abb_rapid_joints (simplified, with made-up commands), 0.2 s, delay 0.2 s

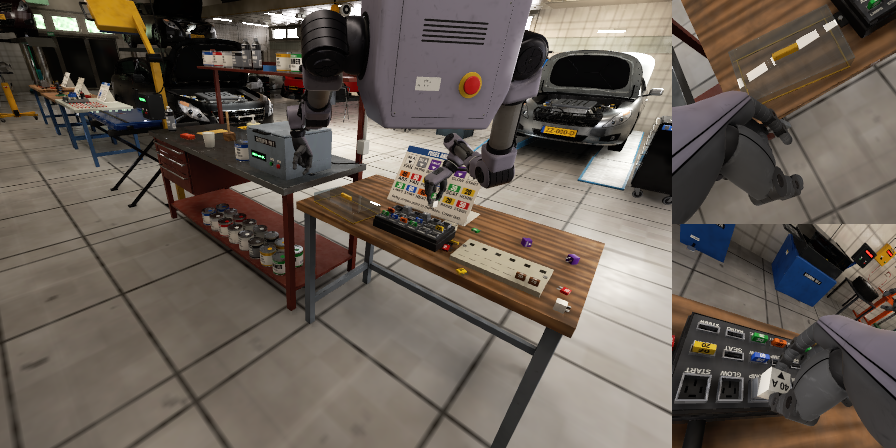R joints 13 17 85 56 -104 -94, 422 -286 135, -1 3 -100, -19 98 3, 12, tips 13 27 123, 22 63 125, 5 45 62, -12 43 55, -28 40 51. L joints 55 -1 32 6 -90 -46, 598 259 217, -46 34 -82, -51 65 56, 24, tips 15 -20 124, 23 -73 125, 5 -44 74, -11 -40 66, -27 -38 59. Torso joints 664. Base. Camera -719 311 631, 88 -15 -46, -15 -99 4
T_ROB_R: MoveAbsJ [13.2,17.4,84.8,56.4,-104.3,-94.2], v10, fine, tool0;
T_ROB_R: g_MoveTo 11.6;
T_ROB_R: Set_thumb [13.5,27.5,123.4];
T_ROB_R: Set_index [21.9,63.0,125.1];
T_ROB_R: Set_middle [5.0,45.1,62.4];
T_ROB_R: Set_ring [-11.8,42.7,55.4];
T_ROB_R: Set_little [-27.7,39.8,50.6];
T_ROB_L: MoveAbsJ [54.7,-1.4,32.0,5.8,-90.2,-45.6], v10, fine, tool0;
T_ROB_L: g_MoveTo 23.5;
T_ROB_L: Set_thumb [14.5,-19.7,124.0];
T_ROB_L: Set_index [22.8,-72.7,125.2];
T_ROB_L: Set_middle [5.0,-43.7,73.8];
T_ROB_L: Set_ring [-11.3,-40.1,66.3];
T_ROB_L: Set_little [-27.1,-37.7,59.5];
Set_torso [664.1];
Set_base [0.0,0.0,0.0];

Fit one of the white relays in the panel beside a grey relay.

T_ROB_R: MoveAbsJ [26.3,7.7,71.3,45.4,-103.8,-94.3], v300, fine, tool0;
T_ROB_R: g_MoveTo 0.0;
T_ROB_R: Set_thumb [19.5,53.2,113.8];
T_ROB_R: Set_index [19.9,38.0,114.1];
T_ROB_R: Set_middle [5.0,44.8,63.1];
T_ROB_R: Set_ring [-11.5,41.9,56.1];
T_ROB_R: Set_little [-27.5,39.9,50.6];
T_ROB_L: MoveAbsJ [54.6,-1.4,32.2,5.9,-90.3,-45.6], v10, fine, tool0;
T_ROB_L: g_MoveTo 23.6;
T_ROB_L: Set_thumb [14.4,-19.5,124.0];
T_ROB_L: Set_index [22.6,-72.8,125.2];
T_ROB_L: Set_middle [5.0,-43.5,74.5];
T_ROB_L: Set_ring [-11.3,-39.9,66.8];
T_ROB_L: Set_little [-27.0,-37.7,58.8];
Set_base [-0.1,0.0,0.0];
